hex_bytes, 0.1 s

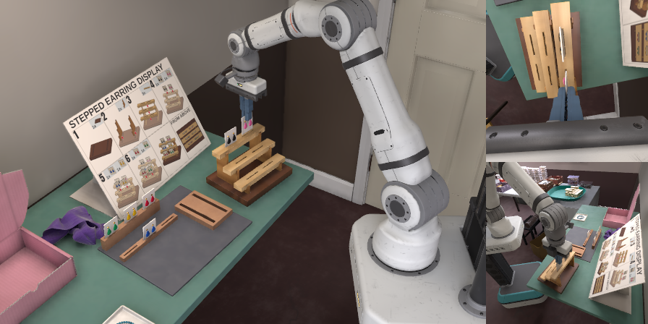R 6 924 1440, 2 100 -2, -74 3 67, 2. Base. Camera 1111, 0 60 80, 100 1 0

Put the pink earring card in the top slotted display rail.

7FD80280C82780281CFFF800800800
